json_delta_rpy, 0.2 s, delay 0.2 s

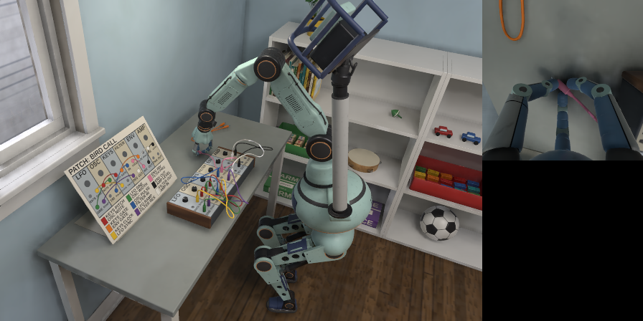R 488 -134 758, 17 -21 -96, -60 76 -27, 17, tips 0 -16 146, 15 8 147, -14 8 147. Base. Camera 186 1343 1787, 6 -81 -58, -99 -12 7

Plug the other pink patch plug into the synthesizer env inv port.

{"arm": {"position": {"x": 0.2, "y": 0.1, "z": -0.7}}}
